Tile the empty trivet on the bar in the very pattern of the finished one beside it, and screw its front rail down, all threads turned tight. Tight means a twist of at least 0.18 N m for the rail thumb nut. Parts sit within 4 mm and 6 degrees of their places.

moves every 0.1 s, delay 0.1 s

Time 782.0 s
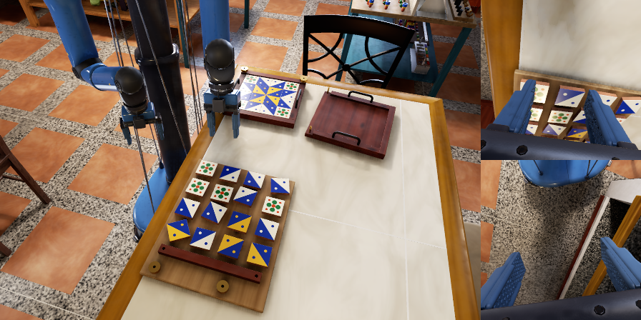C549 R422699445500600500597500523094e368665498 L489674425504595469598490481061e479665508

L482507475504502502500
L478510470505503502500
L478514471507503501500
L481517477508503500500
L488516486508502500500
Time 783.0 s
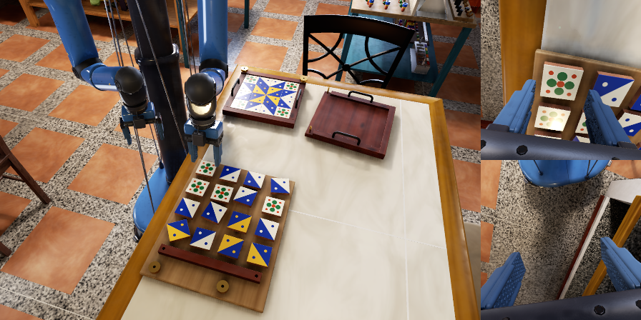C549 R422699445500600500597500523094e368665498 L476684408500599485597496474061e477661489

L500502499501501500500
L500507499503501501500
L500513498505500501500
L500516499507500500500
L500515500507500500500
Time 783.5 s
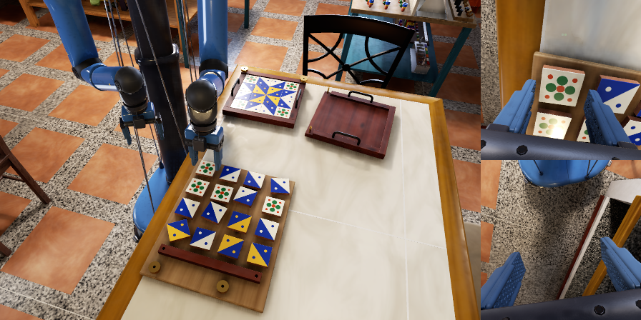C549 R422699445500600500597500523094e368665498 L476689408499600491596498473061e478660487

L499511500505500500500
L500506500
L500502500501500500500
hold
hold
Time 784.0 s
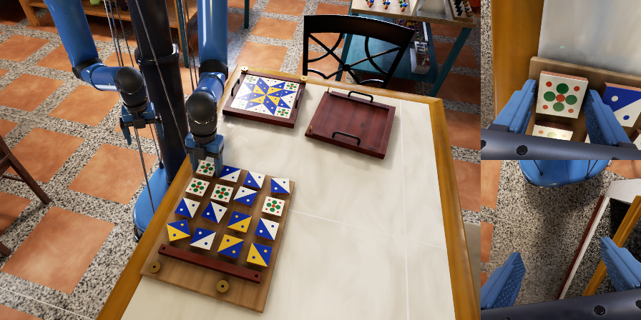C549 R422699445500600500597500523094e368665498 L476693408499600498596500473061e478659485

L500500500500500500484
hold
hold
hold
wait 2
L500498500499500500493
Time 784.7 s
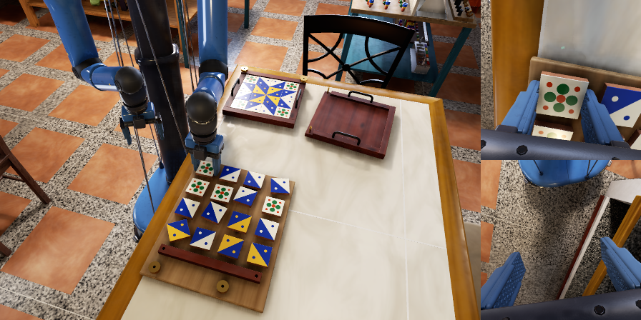C549 R422699445500600500597500523094e368665498 L476693407499600498596500473051e478659485

L500492500497500500504
L501485501494500500500
L510480504491501500500
L521478506490501499500
L535480509492500498500
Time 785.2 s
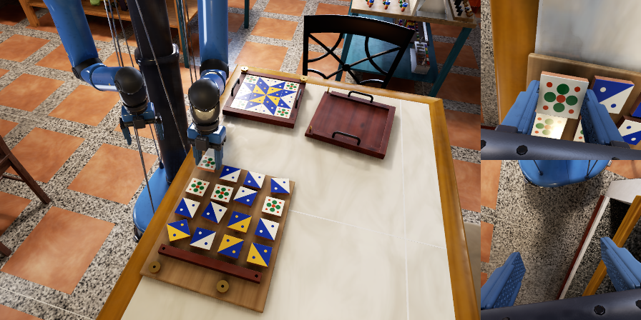C549 R422699445500600500597500523094e368665498 L479686408499599487596497472051e478661488

L546484512494500497500
L551489513495501496500
L551493513497501496500
L551496513500501496500
L552498513501502496500
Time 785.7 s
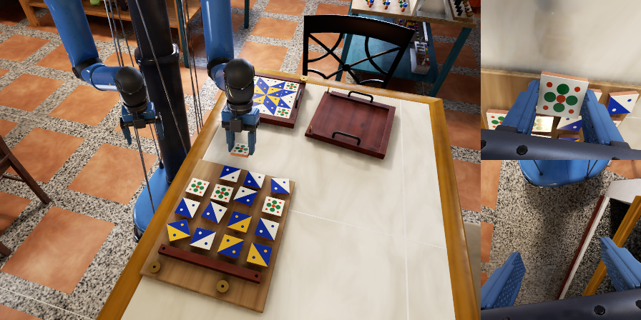C549 R422699445500600500597500523094e368665498 L504679415504597478595489472051e483663495

L552499513502502496500
L552500514502501496500
L552500514502501496500
L552499513503501497500
L552499513504501498500
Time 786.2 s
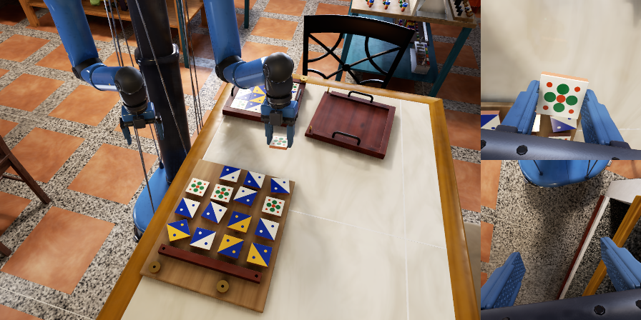C549 R422699445500600500597500523094e368665498 L536679424510598481593484468051e493661494

L552500513504501498500
L552500513504502499500
L552499513505502500500
L552499514505501501500
L551500514506501502500
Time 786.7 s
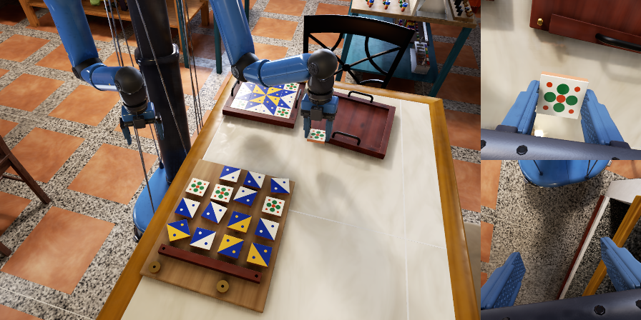C549 R422699445500600500597500523094e368665498 L564679431509599489592487464051e508656488

L551499513506502504500
L552499513506502505500
L552499513506502505500
L550500513504501504500
L545506511502501502500
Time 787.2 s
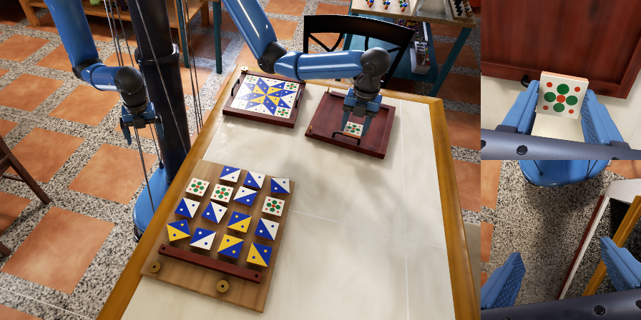C549 R422699445500600500597500523094e368665498 L590679438501600499592499460051e525645483

L537513509
L522516506500501499500
L509515502
L502509499
L500502499
